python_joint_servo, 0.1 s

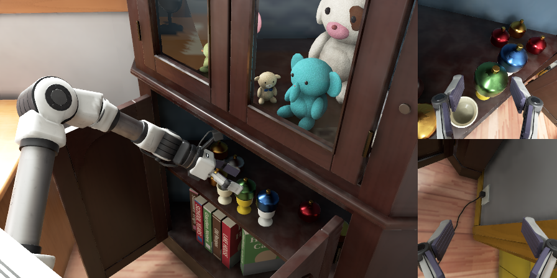R joints 147 49 135 -9 17 79, 488 -297 17, 58 39 -71, 80 -42 43, 96. L joints 145 45 102 56 -22 66, 638 385 107, 68 -50 -55, -50 -85 15, 69. Torso joints 122. Camera 154 -244 867, 42 67 -62, 84 -55 -2
right.servo_j([2.558, 0.862, 2.363, -0.154, 0.304, 1.378])
right.gripper.move(0.096)
left.servo_j([2.528, 0.791, 1.772, 0.976, -0.383, 1.156])
left.gripper.move(0.069)
torso.move(0.122)

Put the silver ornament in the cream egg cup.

right.servo_j([2.557, 0.861, 2.363, -0.155, 0.305, 1.381])
left.servo_j([2.536, 0.837, 1.717, 0.876, -0.416, 1.330])
